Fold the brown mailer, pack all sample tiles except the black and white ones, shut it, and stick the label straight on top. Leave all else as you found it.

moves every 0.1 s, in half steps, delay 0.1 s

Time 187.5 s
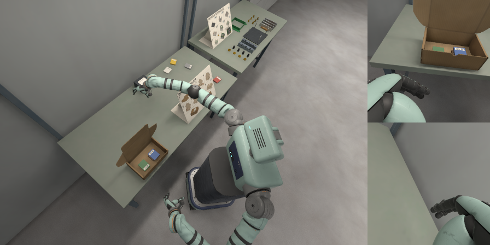C561 R451774452500600500402500521081t513484600i518595602m504595603e545725432 L519777278547567557588460476080t513510603i517415606m503411606e579753205

B487477500
B484471500
B481465501
B478460501
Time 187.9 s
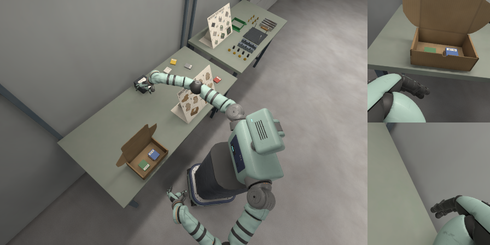C561 R456774465500600500402500521081t513484600i518595602m504595603e551725445 L524777290547567557588460476080t513510603i517415606m503411606e585753219

B476456500
B474452500
B471448500
B470445501
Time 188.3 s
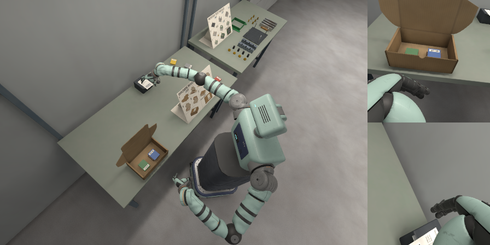C561 R464774486500600500402500521081t513484600i518595602m504595603e560725467 L533777311547567557588460476080t513510603i517415606m503411606e594753241

B469443501
B467441500
B466439500
B466438501
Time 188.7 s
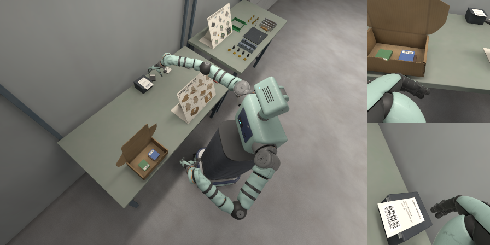C561 R475774514500600500402500521081t513484600i518595602m504595603e571725495 L544777339547567557588460476080t513510603i517415606m503411606e606753269

B466438501
B467439500
B467440500
B468442500
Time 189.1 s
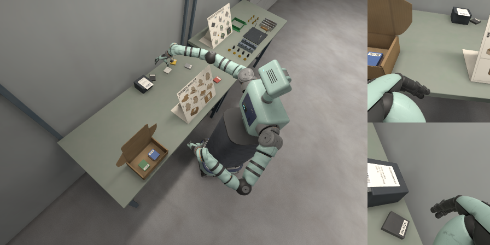C561 R487774543500600500402500521081t513484600i518595602m504595603e582725524 L556777368546568557588460476080t513510603i517415606m503411606e618753298

B469444500
B471447501
B473450501
B475454500
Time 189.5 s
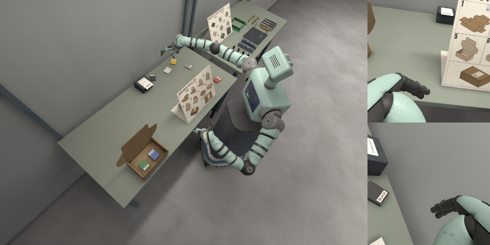C561 R497775569500600500402500521081t513484600i518595602m504595603e592725549 L567777394546568557588460476080t513510603i517415606m503411606e628753323

B477458500
B480463500
B482469500
B485474501
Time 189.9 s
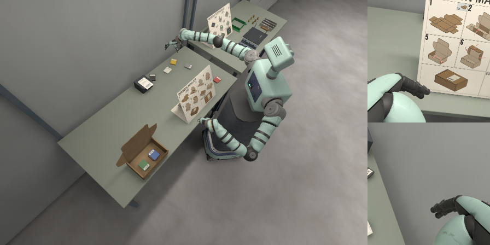C561 R505775588500600500402500521081t513484600i518595602m504595603e600725567 L574777413546568557588460476080t513510603i517415606m503411606e635753341

B489480501
B492486500
B495491500
hold
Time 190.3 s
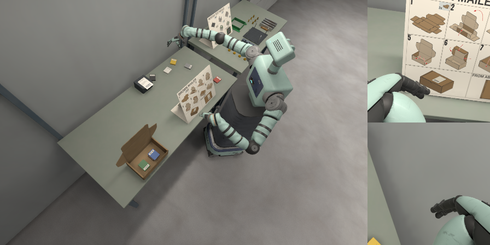C561 R509775596500600500402500521081t513484600i518595602m504595603e602725574 L578777422546568557588460476080t513510603i517415606m503411606e638753348

hold
hold
hold
hold
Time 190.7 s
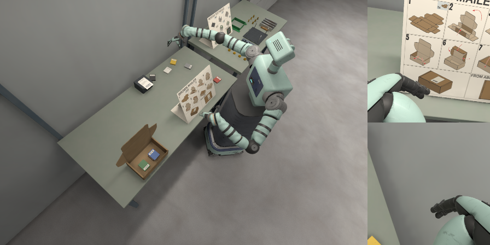C561 R508774596500600500402500520081t513484600i518595602m504595603e602725574 L578777422546567558588460476080t513510603i517415606m503411606e638753349

hold
R504504499e495514495 L502504500e495494495
R502520496e494534497 L500520498e492492485
R500536496500500498500e496552501 L500536498e488500480
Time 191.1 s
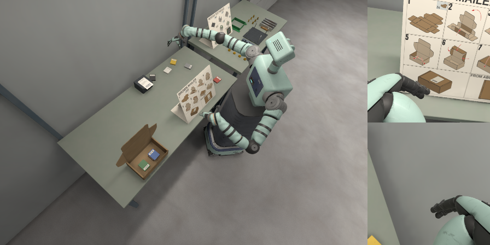C561 R509776596500600500402500521081t513484600i518595602m504595603e602728574 L578778422546568557588460476080t513510603i517415606m503411606e638752347

R500548498e497564506 L500546498500500498500e486512480
R500550500e499568508 L500550498e488520484
R502542500e501560510 L502544498e490524487
R506536499e501554512 L504538499e489526489
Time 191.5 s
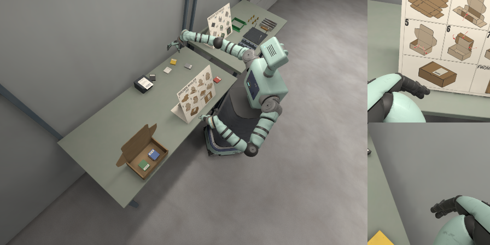C561 R508788596501600500402501521081t513484600i518595602m504595603e603742577 L578790422547567557588459476080t513510603i517415606m503411606e635756343

R504530499e501550510 L504532499e487524488
R504532499e499552510 L502532498e487524488
R502532498e499554510 L500532500e485522488
R502520500500500502500e501550512 L502524500e486518486
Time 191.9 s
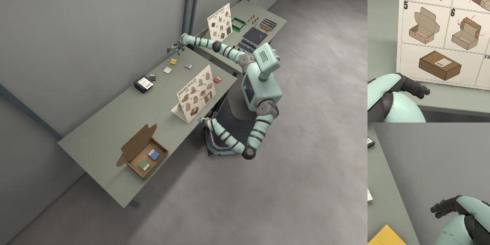C561 R508796596501600500402501521081t513484600i518595602m504595603e603754580 L578798422547567557588459476080t513510603i517415606m503411606e633761340

R504502499e501534508 L504506499500500502500e489504489
R506492499 Le495494495
L504494499
hold
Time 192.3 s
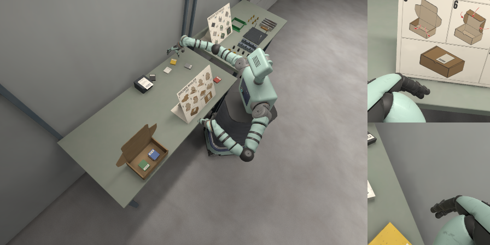C561 R508797596500600500402500521081t513484600i518595602m504595603e605758582 L578800422546568557588460477080t513510603i517415606m503411606e632760338

hold
R504500486 L504480531491502509500t500502499i500495498m500499499
R509498479 L509458562482504518500t500507497i500490496m500494497
R510498487 L513452574479504520500
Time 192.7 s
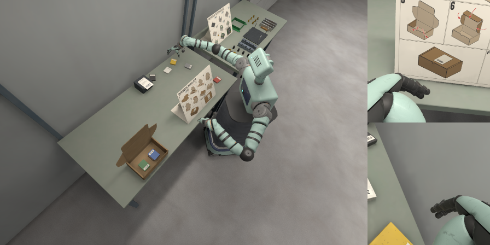C561 R509798594500600500402500521081t513484600i518595602m504595603e606758583 L579797426543573553590463477080t513511603i517414605m503410605e627758340

L513456572482504518500t500504498
L509472543489502511500t500501499
Lt501501499
hold
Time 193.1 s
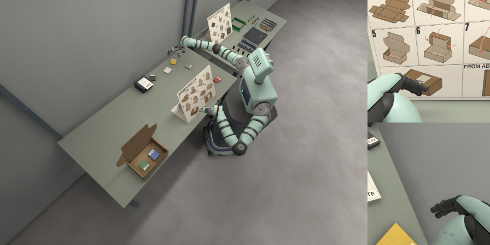C561 R510798593500600500402500520081t513484600i518595602m504595603e606758583 L580791438536582543593470480080t513516601i517408603m503405603e617755346

Lt501500500
R504496499 Lt499500500
L502498500
R502508498t500505503i500492504m500494503
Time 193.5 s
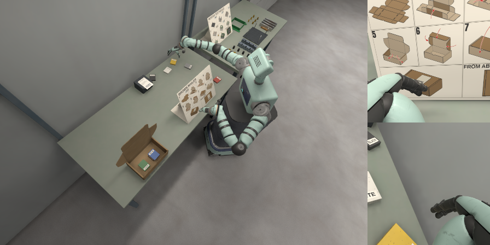C561 R510798593500600500402500520081t513484600i518595602m504595603e606758583 L580791438536582544593470479080t513516600i517407603m503405603e617755346

R502530498t500511504i500486504m500488503
R502542498t500512503i500486503m500487502
R502542498t500511502i500491501m500489501
R502538498t500505501i500491500m500488500
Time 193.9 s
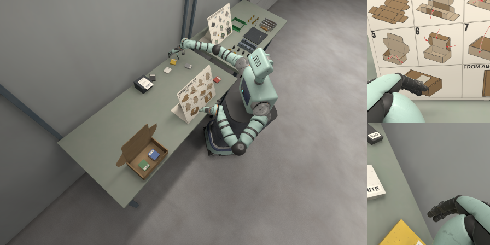C561 R510805593500600500402500520075t513495604i518581605m504583605e606762582 L580791438537582544593470479080t513516600i517407603m503405603e617755346

R502532498i500489500m500488500
R502528498i500489500m500489500
R504526499t500503500i500496500m500495500
R504520499t500509500i500497500m500496500
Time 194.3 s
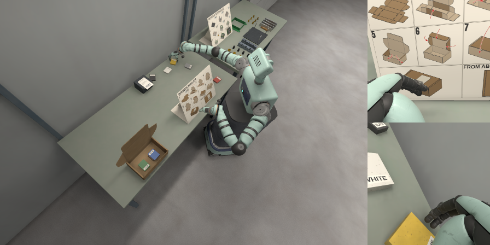C561 R510813593500600500402500521059t513498605i517569605m504570606e606765580 L580791438537582544593470479080t513516600i517407603m503405603e617755346

Rt500510500i500501500m500501500
Rt500510500m500501500
Rt500499500i500497500m500498500
Rt500503500i500491499m500494499
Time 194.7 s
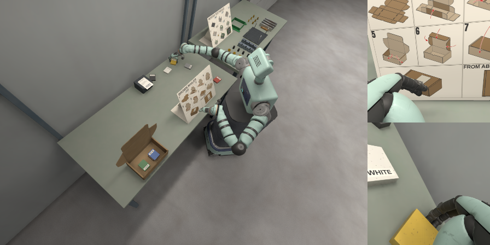C561 R510815593500600500402500520053t513506605i517570605m504571606e606766580 L580791438537582544593470479080t513516600i517407603m503405603e617755346

Rt500508500i500488498m500491498
Rt501512500i500491499m500494499
Rt501515499i500492499m500495499
Rt501515500
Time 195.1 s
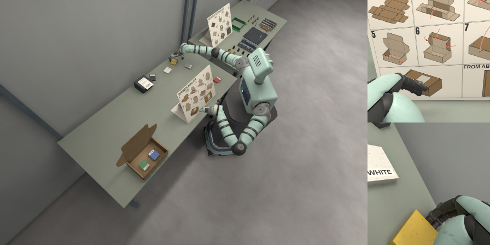C561 R510815593500600500402500520051t513503605i518566605m504567605e606766580 L580791438537582544593470479080t513516600i517407603m503405603e617755346

R504494500
hold
hold
R502494498
